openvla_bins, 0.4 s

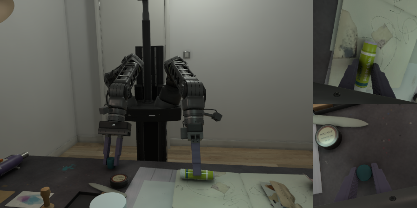R -161 207 793, -7 97 -24, -98 -2 20, 29. L 126 209 692, 2 98 -22, -14 -22 -97, 28. Camera 378, -2 -98 -19

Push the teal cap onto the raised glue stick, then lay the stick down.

130 107 124 128 128 128 0 129 106 126 126 139 125 0
